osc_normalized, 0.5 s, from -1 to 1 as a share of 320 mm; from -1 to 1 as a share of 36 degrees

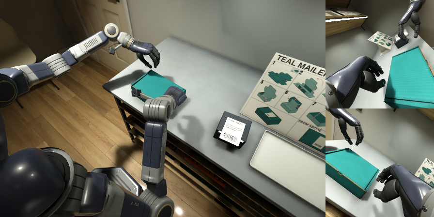R 528 -135 947, 22 20 -95, 95 17 26, 26, tips 15 26 124, 21 66 125, 4 70 125, -13 68 121, -27 70 109. L 641 79 962, 19 -38 -90, -38 82 -43, 15, tips 15 -31 124, 21 -61 125, 4 -62 125, -13 -63 121, -28 -65 109. Base. Camera 184 -419 1505, 43 41 -80, 67 -74 -3

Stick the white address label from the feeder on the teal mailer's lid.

[-0.026, -0.412, 0.000, 0.187, -0.100, 0.232, 0.50, -0.001, -0.008, 0.003, -0.002, 0.005, 0.001, 0.000, -0.001, 0.001, 0.000, 0.000, 0.000, 0.000, 0.000, 0.000, 0.000, 0.000, 0.001, 0.000, 0.000, 0.000, 0.68, 0.000, 0.006, 0.002, 0.000, -0.005, 0.002, 0.000, -0.003, -0.001, 0.000, 0.000, 0.000, 0.000, 0.000, 0.000, 0.000, 0.000, 0.000]
